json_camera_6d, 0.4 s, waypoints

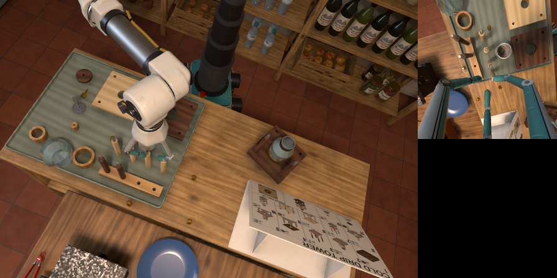R -160 37 854, -15 38 91, 90 -33 28, 34, tips 0 -23 200, 20 12 199, -20 12 199. Base. Camera 1037, 15 -38 -91
{"arm": {"position": [-0.160, 0.037, 0.854], "rotation": [-0.408, -0.863, 0.297, 0.901, -0.329, 0.282], "gripper": 0.034, "thumb": [0.000, -0.023, 0.200], "index": [0.020, 0.012, 0.199], "middle": [-0.020, 0.012, 0.199]}, "base": [0.000, 0.000, 0.000]}

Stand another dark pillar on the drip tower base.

{"arm": {"position": [-0.254, 0.057, 0.841], "rotation": [-0.444, -0.849, 0.285, 0.884, -0.365, 0.292], "gripper": 0.034, "thumb": [0.000, -0.023, 0.200], "index": [0.020, 0.012, 0.199], "middle": [-0.020, 0.012, 0.199]}, "base": [0.000, 0.000, 0.000]}
